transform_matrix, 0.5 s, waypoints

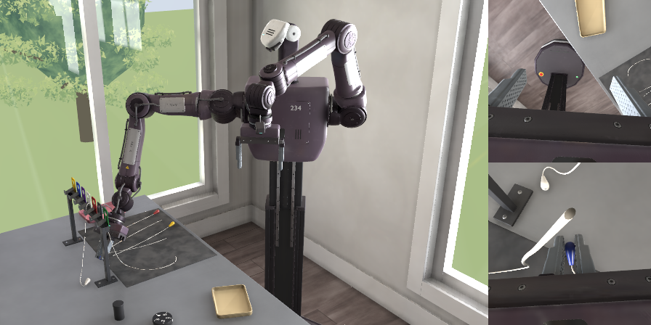R 326 -635 30, 64 -23 -73, -34 -94 0, 13. L 439 -66 445, 0 0 -100, 0 -100 0, 110. Camera 1940 53 1049, -92 -10 -37, -11 99 0
right matrix: 0.685 -0.342 0.643 0.326 -0.249 -0.940 -0.234 -0.635 0.685 0.000 -0.729 0.030; gripper: 0.013
left matrix: 1.000 -0.001 -0.002 0.439 -0.001 -1.000 0.002 -0.066 -0.002 -0.002 -1.000 0.445; gripper: 0.110

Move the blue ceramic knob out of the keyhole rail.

right matrix: 0.582 -0.604 0.545 0.326 -0.442 -0.797 -0.411 -0.598 0.683 -0.001 -0.731 0.026; gripper: 0.010
left matrix: 1.000 0.000 -0.001 0.439 0.000 -1.000 0.002 -0.067 -0.001 -0.002 -1.000 0.445
